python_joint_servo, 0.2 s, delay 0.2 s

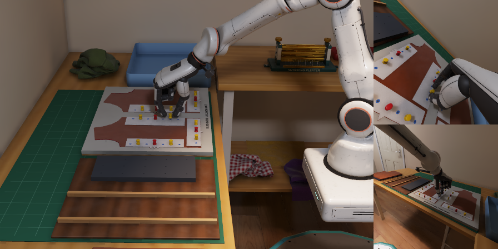R joints 29 13 113 33 24 -70, 620 -240 48, 4 -12 -99, 100 0 4, 8, tips 21 46 177, 22 85 178, 9 65 92, -14 59 83, -33 59 75. Torso joints 347. Base. Camera 562 1293 785, 0 -89 -46, -100 0 1
arm.servo_j([0.505, 0.226, 1.964, 0.573, 0.417, -1.223])
arm.gripper.move(0.008)
arm.move_thumb(0.021, 0.046, 0.177)
arm.move_index(0.022, 0.085, 0.178)
arm.move_middle(0.009, 0.065, 0.092)
arm.move_ring(-0.014, 0.059, 0.083)
arm.move_little(-0.033, 0.059, 0.075)
torso.move(0.347)
base.move(0.000, 0.000, 0.000)

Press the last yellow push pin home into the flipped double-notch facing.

arm.servo_j([0.512, 0.233, 1.932, 0.504, 0.476, -1.174])
arm.gripper.move(0.006)
arm.move_thumb(0.021, 0.047, 0.177)
arm.move_index(0.022, 0.086, 0.178)
arm.move_middle(0.008, 0.062, 0.102)
arm.move_ring(-0.014, 0.058, 0.092)
arm.move_little(-0.030, 0.055, 0.084)
